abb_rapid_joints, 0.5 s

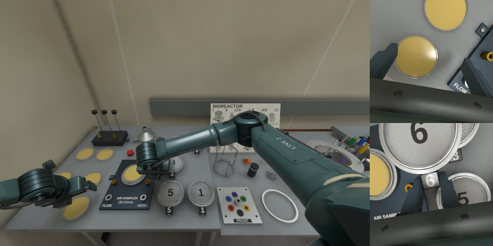R joints 79 18 -100 98 -125 83 105, 483 -48 82, 37 -13 -92, -33 -94 0, 25. L joints 91 51 -118 108 -125 55 78, 503 252 69, 42 3 -91, 10 -100 1, 100. Torso joints 484. Base. Camera 113 -29 571, 78 -28 -56, -34 -94 0
T_ROB_R: MoveAbsJ [79.5,18.4,-100.5,97.8,-124.5,83.0,104.8], vmax, fine, tool0;
T_ROB_R: g_MoveTo 25.3;
T_ROB_L: MoveAbsJ [90.9,51.4,-118.1,107.5,-125.2,55.1,77.5], vmax, fine, tool0;
T_ROB_L: g_MoveTo 100.4;
Set_torso [484.4];
Set_base [0.0,0.0,0.0];

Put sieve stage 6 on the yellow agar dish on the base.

T_ROB_R: MoveAbsJ [78.2,14.1,-100.2,93.3,-125.0,82.5,105.0], vmax, fine, tool0;
T_ROB_R: g_MoveTo 15.3;
T_ROB_L: MoveAbsJ [90.2,54.9,-118.6,108.0,-126.2,53.4,75.3], vmax, fine, tool0;
Set_base [-0.1,0.1,0.0];
